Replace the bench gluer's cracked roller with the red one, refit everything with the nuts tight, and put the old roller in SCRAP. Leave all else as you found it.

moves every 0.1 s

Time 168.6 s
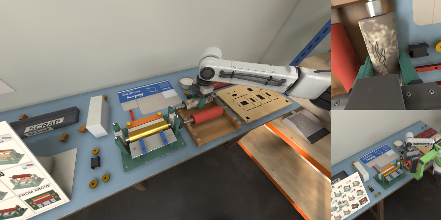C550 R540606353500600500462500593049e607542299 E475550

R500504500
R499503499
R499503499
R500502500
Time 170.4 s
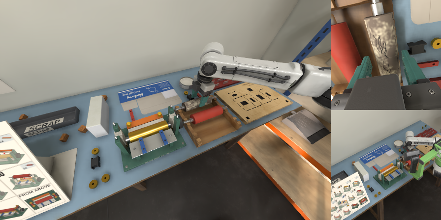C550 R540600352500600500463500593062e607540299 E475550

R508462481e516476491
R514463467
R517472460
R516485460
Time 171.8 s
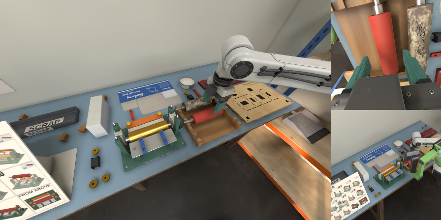C550 R547592333500600500462500593066e621535287 E475550

R501532501
R501531501
R500525500
R500519500
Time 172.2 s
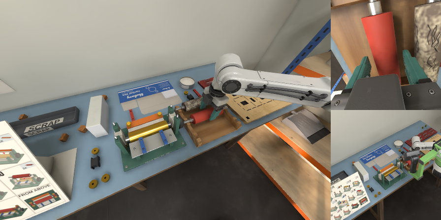C550 R548605333500600500463500593066e620543286 E475550

R500514500
R500507500
hold
hold
R500499500500500500460
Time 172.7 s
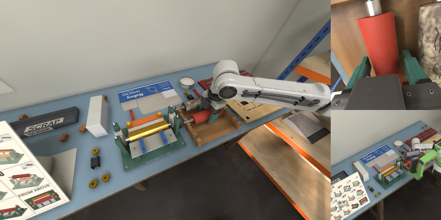C550 R548609333500600500463500593066e620545286 E475550

R500499500500500500460
R500500500500500500460
R500500500500500500460
R500500499500500500460
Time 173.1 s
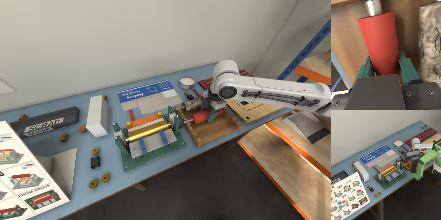C550 R548609333500600500462500593049e620545286 E475550

R500499500500500500490
R500499500500500500490
R500499500500500500490
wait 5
R500489500
R499478500
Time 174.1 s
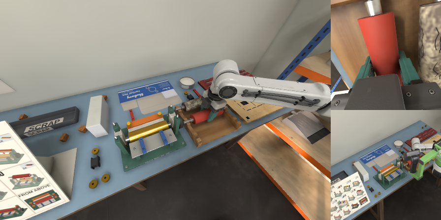C550 R548608333500600500462500593049e620545286 E475550

R498463499e500476505
R495452498e500469506
R488446495e496468509
R481447493e490469513
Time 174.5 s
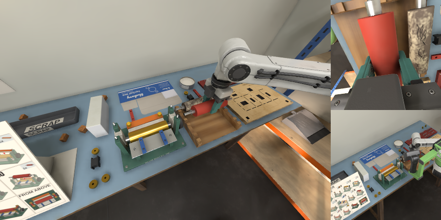C550 R545590332500600500463500593049e620534289 E475550

R474450490e486470516
R469454488
R463460485
R459466483e472475521
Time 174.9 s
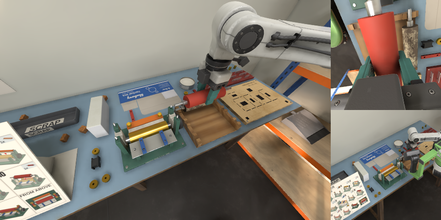C550 R532572327500600500463500593049e612523296 E475550

R455471482e467476522
R452477481e464479522
R450483481e460483522
R450488480e456486521
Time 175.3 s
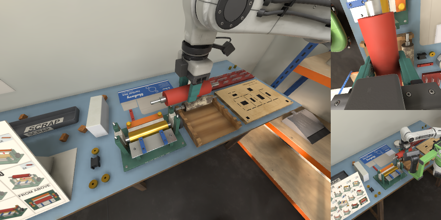C550 R512562320500600500463500593049e597513306 E475550

R449495480e455489519
R449501480
R451510480
R455518482
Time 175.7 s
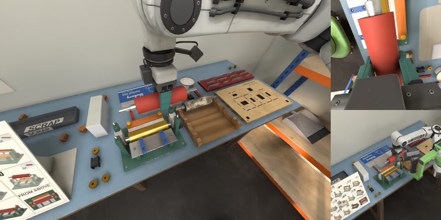C550 R491563311500600500463500593049e576511314 E475550

R465529486e466515510
R477536491e478520507
R489536496e490521504
R498532499e499520502
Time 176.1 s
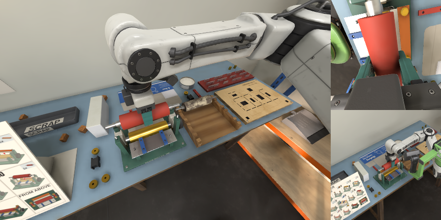C550 R479577307500600500463500593049e565519317 E475550

R501526500e502517501
R501520500e501511500
R501511500
R501502500
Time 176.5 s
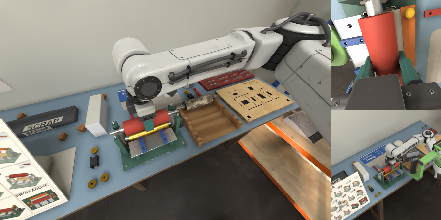C550 R480585307500600500462500593049e565522317 E475550

hold
hold
hold
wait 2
R501499500
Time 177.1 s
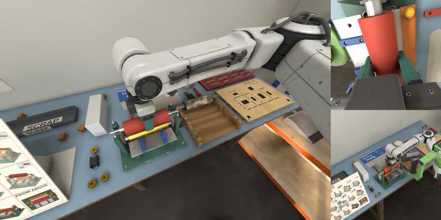C550 R480585307500600500462500593049e565522317 E475550

R501501500
R500502500
R500502500
R500502500
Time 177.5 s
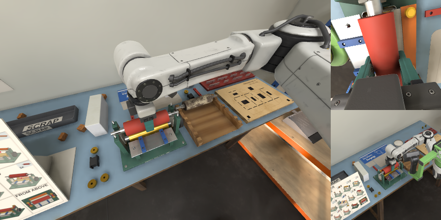C550 R480586307500600500462500593049e565523317 E475550

R500503500
R500503499
R500503499
R500502499
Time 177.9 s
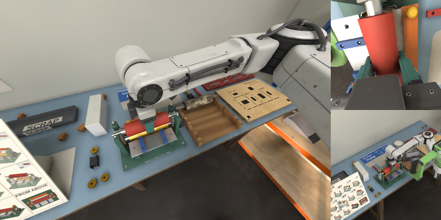C550 R480589307500600500462500593049e565525318 E475550

R500501500
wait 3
R500500500500500500513
hold
hold
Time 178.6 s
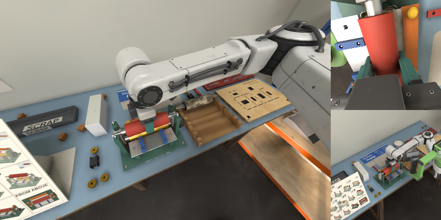C550 R480589307500600500462500593049e565525318 E475550

hold
hold
hold
hold
hold
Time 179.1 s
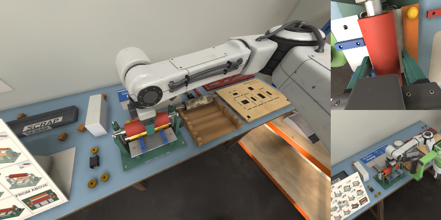C550 R480589307500600500462500593062e565526318 E475550

R500489499
R500480499
R500476499500499500500
R498477499500498500473
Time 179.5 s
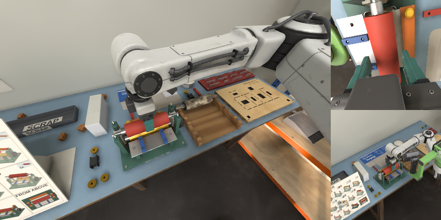C550 R480582307500600500462500592062e565522317 E475550

R492479496500496500500e491485500
R485482492500493500500
R474482487500485500500
R466482482500476500500
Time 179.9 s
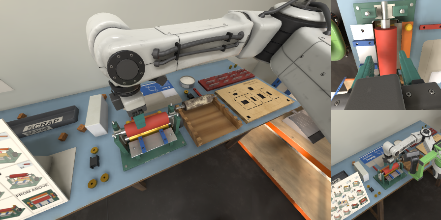C550 R471574303500600500447500585047e558517318 E475550

R456483477500469500500e452493499
R449486473500464500500e444495496
R445493471500461500500e439500492
R446503471500461500500e442505489
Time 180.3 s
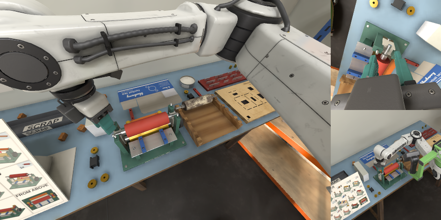C550 R449569292500600500411500545035e535515316 E475550

R449516473500462500500e444513486
R453527476500462501500e450520485
R462541481500461501500e462528487
R473549486500463501500e474529490
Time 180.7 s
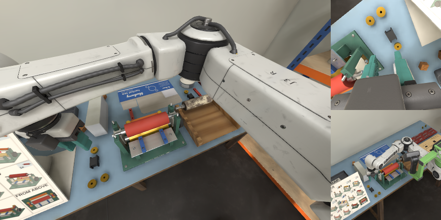C550 R431583283501600499400501490035e514523311 E475550

R485549492500470501500
R492542496501479501500
R497532499501488501500
R500523500500494501500
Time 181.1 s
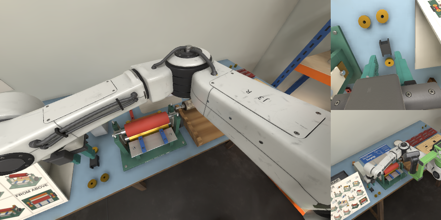C550 R428599281500600500407500463035e509533308 E475550

R501512501
R500504500500500500500
R500500500
hold
hold
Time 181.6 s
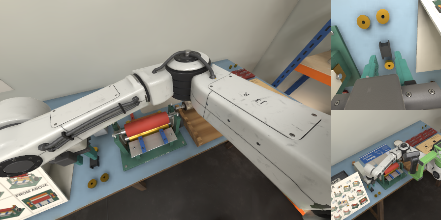C550 R428601281500600500407500462035e509535308 E475550

hold
R500506500
R500512500e499505498
R500517500e500506498
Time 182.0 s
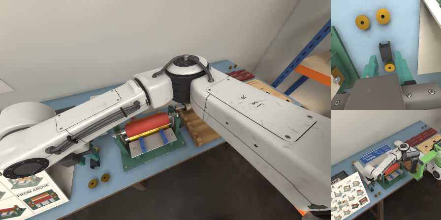C550 R428606281500600500407500463035e509539308 E475550

R500518500
R500517500
R500512499
hold
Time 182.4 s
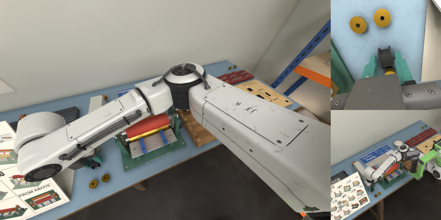C550 R428613281500600500407500463035e509542307 E475550

R500502500
hold
R501500500500500500465
hold
R500499500
hold
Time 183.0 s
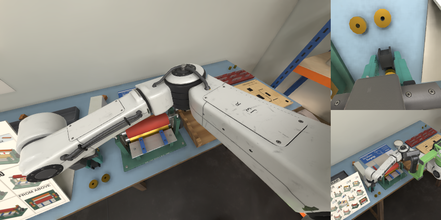C550 R428613281500600500407500463029e509542307 E475550

hold
hold
hold
hold
R500492500
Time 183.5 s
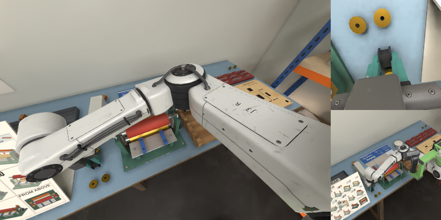C550 R428613281500600500407500463024e509542307 E475550

R501483500
R505472503
R510464506e510479508
R517458510e517474511
